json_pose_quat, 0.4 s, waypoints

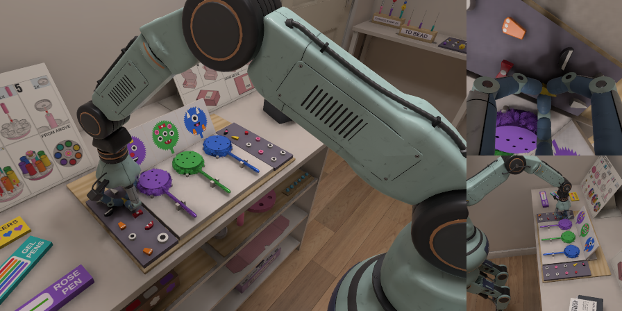R 569 104 21, 0 0 -100, 99 -13 0, 8, tips 0 -12 132, 11 6 132, -10 6 132. Base. Camera 60 393 606, 44 -65 -62, -80 -59 4
{"arm": {"position": [0.569, 0.104, 0.021], "rotation": [0.002, -0.750, -0.661, 0.002], "gripper": 0.008, "thumb": [0.000, -0.012, 0.132], "index": [0.011, 0.006, 0.132], "middle": [-0.010, 0.006, 0.132]}, "base": [0.000, 0.000, 0.000]}

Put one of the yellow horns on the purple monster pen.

{"arm": {"position": [0.570, 0.102, 0.048], "gripper": 0.000, "thumb": [0.000, -0.009, 0.130], "index": [0.006, 0.004, 0.129], "middle": [-0.006, 0.003, 0.129]}}
